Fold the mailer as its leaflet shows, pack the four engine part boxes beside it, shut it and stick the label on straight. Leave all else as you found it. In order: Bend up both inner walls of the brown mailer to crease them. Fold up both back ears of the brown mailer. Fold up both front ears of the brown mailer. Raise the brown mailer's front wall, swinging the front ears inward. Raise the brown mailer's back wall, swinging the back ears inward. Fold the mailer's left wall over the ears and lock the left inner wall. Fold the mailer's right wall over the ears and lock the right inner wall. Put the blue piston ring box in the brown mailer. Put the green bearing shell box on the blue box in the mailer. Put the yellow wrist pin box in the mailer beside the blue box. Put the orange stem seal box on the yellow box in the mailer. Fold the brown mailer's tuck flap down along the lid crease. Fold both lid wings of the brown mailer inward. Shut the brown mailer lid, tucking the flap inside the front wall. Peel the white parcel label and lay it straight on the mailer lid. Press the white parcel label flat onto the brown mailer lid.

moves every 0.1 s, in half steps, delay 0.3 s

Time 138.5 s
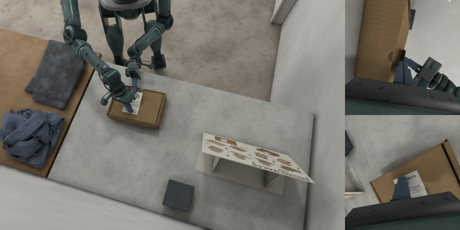C571 R450766342523590463418539542000e389723420 L454763366503517402498402483000e489772484

L500502500
hold
L500498503
L500494507
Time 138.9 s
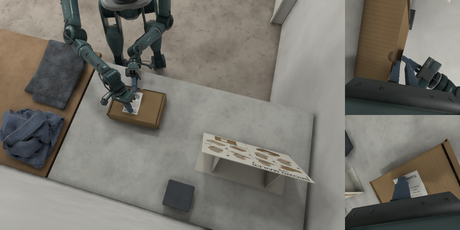C571 R450766342523590463418539542000e389723420 L454763366503517401497401483014e489772484

L500494520
L499496537
R501500506503500500500 L498494559e510512546
R505482516506500499500 L499488577e523512553
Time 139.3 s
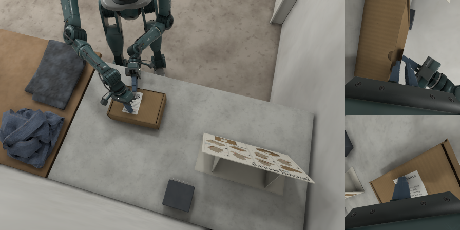C571 R450766342523590463418539542000e389723420 L454762367503517401497401483014e489772484

R508476532507500500500 L499488567e523508543
R508482542 L500492533e511502521
R506508535 Le502500504
R504530518
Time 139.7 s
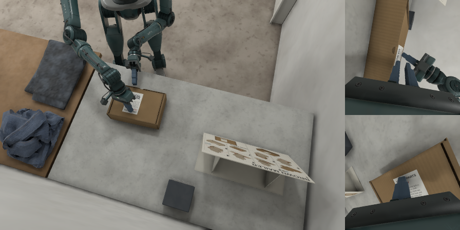C571 R450765344524590464418538543000e388723420 L454761379503517402498402483014e492775493

R502530507 L500500500
R500516503
R501500508504500498500e495494496
R504482521512500497500
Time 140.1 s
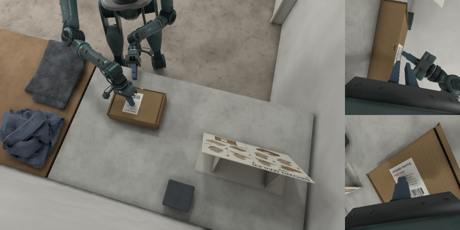C571 R452765351523591466418537544000e385726420 L454760383503517402497402483014e493775496

R509474535514500498500
R511482544507500498500
R508508536
R503532520
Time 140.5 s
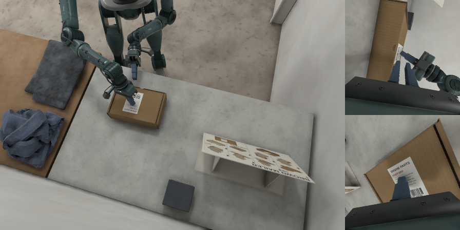C571 R452765353524592469419537545000e384726420 L454760383503517402498402483014e493775496

R502532507
R502516501
hold
hold
